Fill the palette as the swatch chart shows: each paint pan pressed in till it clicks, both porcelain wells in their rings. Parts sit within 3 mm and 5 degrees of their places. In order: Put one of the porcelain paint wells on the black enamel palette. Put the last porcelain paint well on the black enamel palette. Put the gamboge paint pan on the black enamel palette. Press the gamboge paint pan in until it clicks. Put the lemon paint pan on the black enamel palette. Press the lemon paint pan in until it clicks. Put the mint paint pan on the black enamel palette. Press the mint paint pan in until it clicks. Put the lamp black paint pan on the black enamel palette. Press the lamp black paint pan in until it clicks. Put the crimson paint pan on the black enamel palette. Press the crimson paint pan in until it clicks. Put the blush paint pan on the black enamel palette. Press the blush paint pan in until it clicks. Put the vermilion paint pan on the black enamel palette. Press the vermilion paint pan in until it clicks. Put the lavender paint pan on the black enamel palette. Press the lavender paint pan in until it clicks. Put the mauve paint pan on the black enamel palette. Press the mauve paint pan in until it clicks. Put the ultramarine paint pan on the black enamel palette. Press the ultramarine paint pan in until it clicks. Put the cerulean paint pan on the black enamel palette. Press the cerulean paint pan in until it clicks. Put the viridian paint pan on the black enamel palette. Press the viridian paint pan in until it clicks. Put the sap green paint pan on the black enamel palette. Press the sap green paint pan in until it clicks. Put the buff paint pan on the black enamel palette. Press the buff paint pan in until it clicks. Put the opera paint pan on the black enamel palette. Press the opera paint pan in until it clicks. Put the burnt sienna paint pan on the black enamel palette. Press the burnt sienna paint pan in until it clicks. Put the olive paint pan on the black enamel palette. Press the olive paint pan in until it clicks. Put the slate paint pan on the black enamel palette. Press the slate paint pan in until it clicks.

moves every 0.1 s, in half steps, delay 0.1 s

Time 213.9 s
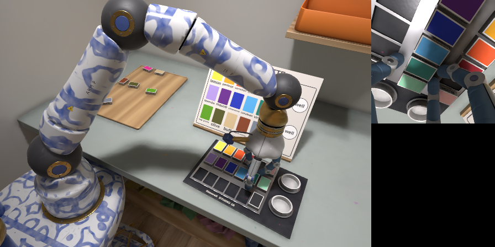C540 R553633352500600500555500584038t500447647i513508647m490507648e478542364

R503478505
R511476514505500497500m498500500
R516482524510500495500t500501500
R517490526511500493500m498501499
R516498524511500493500
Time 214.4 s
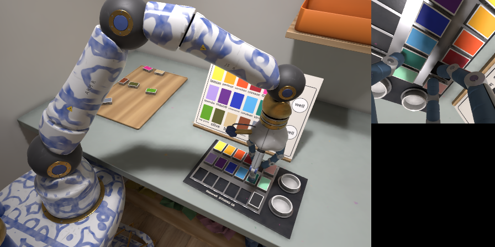C540 R556628357504600505555494584038t500447647i513508647m488507647e477541363

R511508514507500496500
R503516505
R500518500
R500520500
Rt500499501
